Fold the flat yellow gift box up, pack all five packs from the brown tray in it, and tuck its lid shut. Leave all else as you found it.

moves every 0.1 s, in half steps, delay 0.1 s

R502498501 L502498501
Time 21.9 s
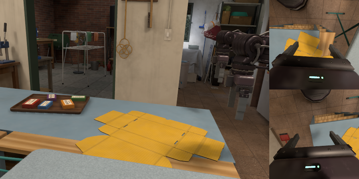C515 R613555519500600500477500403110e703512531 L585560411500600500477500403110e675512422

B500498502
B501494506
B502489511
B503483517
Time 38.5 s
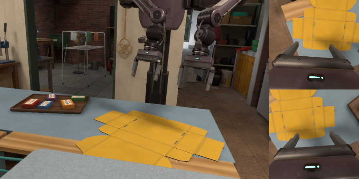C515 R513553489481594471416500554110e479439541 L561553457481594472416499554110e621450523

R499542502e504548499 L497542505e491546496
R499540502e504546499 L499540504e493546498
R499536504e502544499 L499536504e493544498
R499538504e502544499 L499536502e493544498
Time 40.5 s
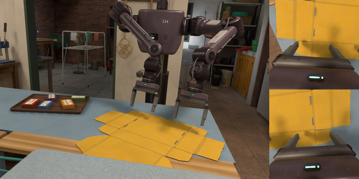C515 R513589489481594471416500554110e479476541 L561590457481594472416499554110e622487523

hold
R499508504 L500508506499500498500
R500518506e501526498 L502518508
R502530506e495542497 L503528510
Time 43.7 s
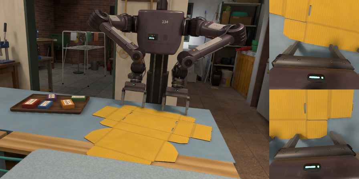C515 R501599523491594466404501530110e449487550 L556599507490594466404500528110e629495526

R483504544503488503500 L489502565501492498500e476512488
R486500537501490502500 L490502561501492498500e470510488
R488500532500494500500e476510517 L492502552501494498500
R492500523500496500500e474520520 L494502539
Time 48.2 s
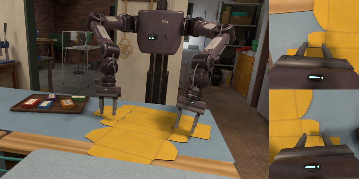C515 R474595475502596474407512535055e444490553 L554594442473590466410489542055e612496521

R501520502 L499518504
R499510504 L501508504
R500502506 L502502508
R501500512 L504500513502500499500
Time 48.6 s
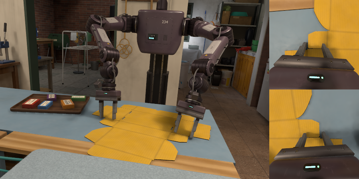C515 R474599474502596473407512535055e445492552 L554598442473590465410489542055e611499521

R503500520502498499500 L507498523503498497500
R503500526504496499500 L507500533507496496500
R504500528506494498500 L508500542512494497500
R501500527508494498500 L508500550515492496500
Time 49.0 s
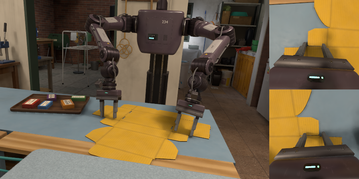C515 R474599478503597475406512533055e444492553 L555598447475592468409489540055e614498521

R499500527509492495500 L506500552517492495500
R497500528509492495500 L506500550517492495500e490492494
R497500528510492497500 L508500552517492495500
R500500529510492497500 L506500552517492495500
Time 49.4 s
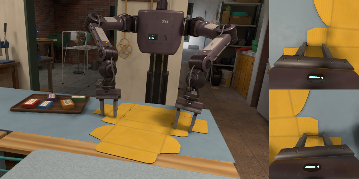C515 R474599483507598481405512528055e442491555 L557598457480596478406488533055e615496521

R499500527508492498500 L506502552517490495500
R499500527508492498500 L506502552517490495500
R499500525508492498500 L506502550517492495500
R501500525508492498500 L505502546516494498500
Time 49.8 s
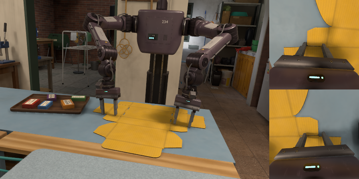C515 R474599488510599488403512523055e441490555 L558599468485598489404488525055e617495522

R501500518506494498500 L504502536512494499500
R501500512506498500500 L503500524510496497500
R498500501507500502500 L500500506507498496500
R497496488507500504500 L497496488507498494500
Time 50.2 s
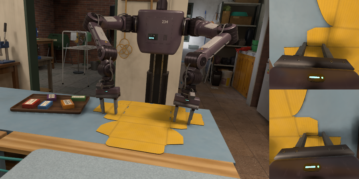C515 R474599491510599493403511520055e441490555 L559599474488599497403489521055e617495522

R497494480507500504500 L497494480506500492500
R497494482507500504500 L497494482504500493500
R497496490 L499494490
hold
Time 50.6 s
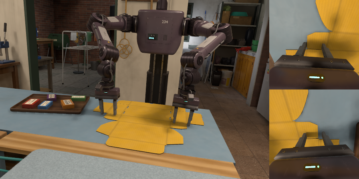C515 R473599487507600499402507520055e448490551 L558599470493600501402493520055e608496520

R501496504 L501496504500500500500
hold
hold
hold
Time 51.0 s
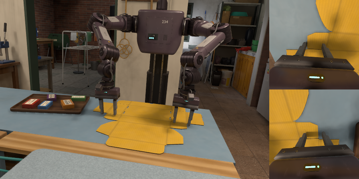C515 R473598487507600499402507520055e448490550 L558598470493600501402493520055e608495520

hold
hold
hold
R505504503 L502502501
R509508502499502502500 L504508499500502500500
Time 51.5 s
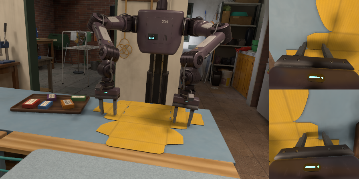C515 R473598487507600499402507520055e448490550 L558598470493600501402493520055e608495520

R509510502 L504510499
R505508503 L502508501
L502506501
R501506504
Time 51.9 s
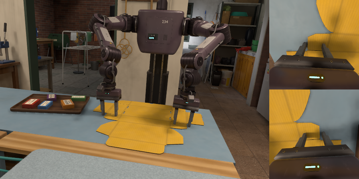C515 R474600487506600498402506521055e450491550 L559600469493600501402493521055e607496520

hold
hold
R509504502 L495502504
R515500500 L489500505
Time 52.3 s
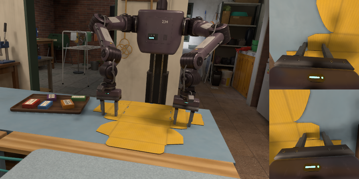C515 R474600487505600498402505521055e450491550 L559600469494600501402494521055e606496519

R519498501 L485498506
R515498502 L487498506
R509496502 L491496505
R509492502 L491492505
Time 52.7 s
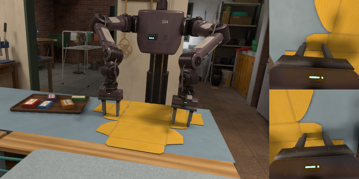C515 R476600487505600499402505521056e451491549 L557600470495600501402494521056e605496519

R509484502 L491484505
R511478501 L489476505
R515470500498498494500 L487470506502500506500
R518466499498498492500 L483466507502500508500
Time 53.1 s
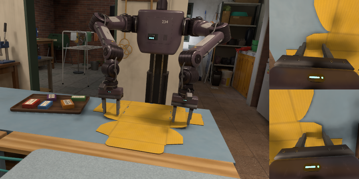C515 R477597487505600499402505521056e450490549 L557596470494600501402494521057e606495519

R522462498497500490500 L479464508501502510500
R527462499499500488500e496484499 L474462510501502512500
R532464497498500484500e492488502 L469464509502500516500
R531470498496500478500e482496509 L471470508503500520500
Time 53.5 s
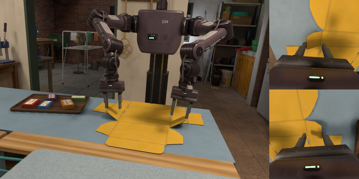C515 R480589486510599497403511521056e448486551 L554588470489599502403489521056e609492519

R511484501496498470500 L489484505506502529500
R487500506494498462500 L515500500508502537500
R467518509493500460500 L536520496509500539500
R460530511492500463500 L543530496506500538500
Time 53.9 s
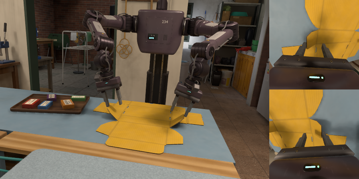C515 R479587486532594493408533519055e440486556 L554586470468594507408467520055e617493521

R467534509492500463500 L532534497506500536500
R483532507492500465500 L516532500505500534500
R508520500494500479500 L493520504504500522500
R528506496 L474506510
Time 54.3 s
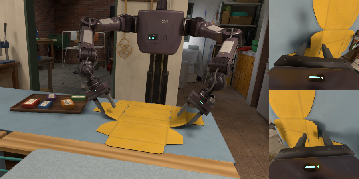C515 R474594488555583489419556517055e432496564 L560594469445583512419444518055e625501525

R532488495 L469488509
R525474499 L477474508
R529460498 L471460508
R538456495 L461456511
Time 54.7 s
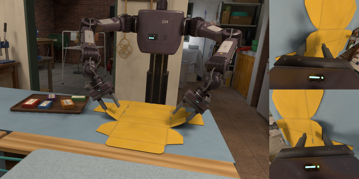C515 R480591486556582488420557517055e433496563 L554590470444582512420443517055e624501525

R548462493 L452462514
R556470491 L444470514
R562484491 L440484515
R562498491 L440498515
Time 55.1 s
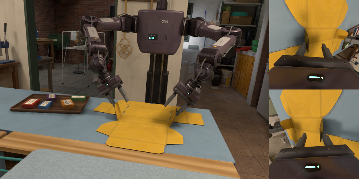C515 R491583484556582488419557516055e434493561 L543583473444582512420443517055e623499524

R558514492 L444514514
R550526492 L449526512
R540532495 L461532511
R529532498 L471532508
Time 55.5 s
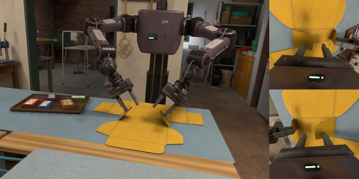C515 R503587481556582488419557516055e440496557 L531587475444582512420443517055e616502522

R518528499 L481528507
R513524501 L490524507
R507516502 L495516504
L499506502
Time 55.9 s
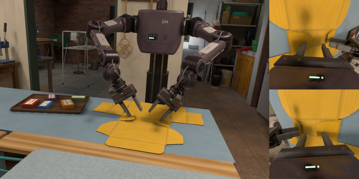C515 R506593480556582488419557517055e444500554 L527593476444582512420443518055e611505522

R495488504 L507486502
R483466507 L518466499e519476501
R463450508 L536450494
R450448514e469464515 L550448494
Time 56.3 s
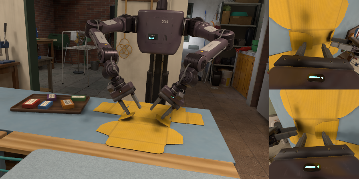C515 R504589481556582488419557517055e443499555 L530588475444582512420443518055e613503522

R438460517501500504500 L562460493499500496500
R435472518502500508500 L568472491498500494500
R447486519502500508500 L555486497500500492500
R464494520503500510500 L541494507499500490500
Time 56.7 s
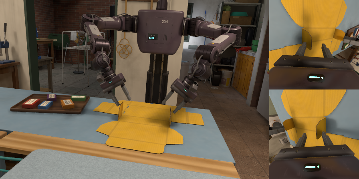C515 R490581484553584488418554517055e435491560 L544581473447584511418446518055e622497524

R461496532504500515500 L549498517498500484500
R447498548504500522500 L567498523496500478500
R436504562506500527500 L582504533494500473500
R431514571507500531500 L591512541493500469500
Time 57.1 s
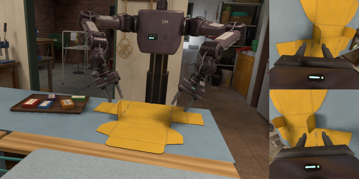C515 R480581492541591491411542519055e430487565 L556581476459591509411458519055e628493526

R430524576507500531500 L594524544493500469500
R436532576507500531500 L588532546493500469500
R445534570506500529500 L576534543496500470500
R454528559505500524500 L564528536497500476500
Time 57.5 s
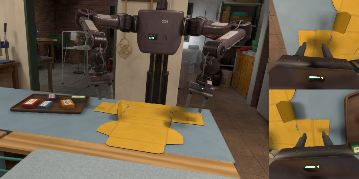C515 R466587509518598496404519520055e425484571 L576586485481598503404481521055e638490531

R466520543503500518500e501496502 L547520528497500482500
R478512527503500512500 L528512519497500488500
R492506515502500506500 L515506510
R498502507
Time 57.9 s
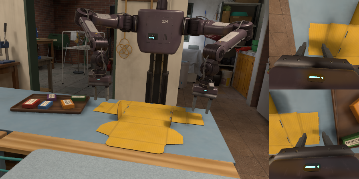C515 R459591517507600498402507521055e423483574 L585591490493600501402493521055e641490533

hold
hold
hold
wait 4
R501510502 L499510502
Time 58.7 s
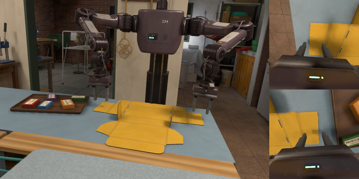C515 R459591517506600498402507521055e423483574 L585591490493600501402493521055e641490534

R502524501 L497524503
R505534503 L497534503501502498500
R505536503 L494536502
R505528503 L495528504
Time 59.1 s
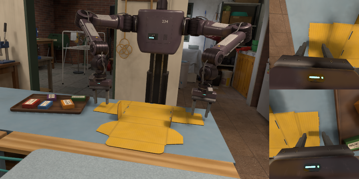C515 R460597517506600499402507521055e424485572 L584596490494600502403493522055e639492532

R506514500 L497514503
R508504500 L493504504
R512500499 L489500505
R515500500 L487498504
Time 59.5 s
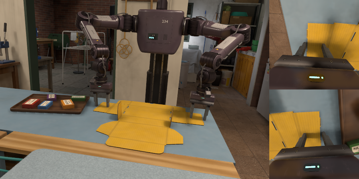C515 R461600517506600498402506521055e425487571 L583600491494600502403494522055e637494531

R513498501 L488498503
R510496499 L492496502
R510494499 L492492502
R510484499 L490484503
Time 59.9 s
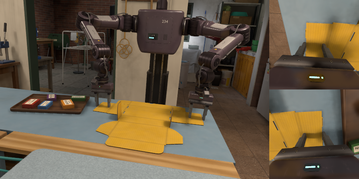C515 R462600517505600499402505521056e426488570 L582599491495600502402495521056e636495531

R510476499 L490476503
R514470498498500494500 L487470504499500504500
R518466497498500492500 L483466505500500508500e504484501
R522462498497498490500 L477464507501502510500
